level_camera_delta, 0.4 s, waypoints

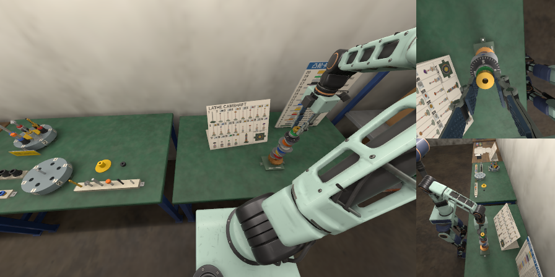R 411 461 436, 0 100 -1, 18 -1 -98, 32. Base. Camera 805, 0 78 63, 100 0 0

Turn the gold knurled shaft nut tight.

R499500501500553500468 B500500500
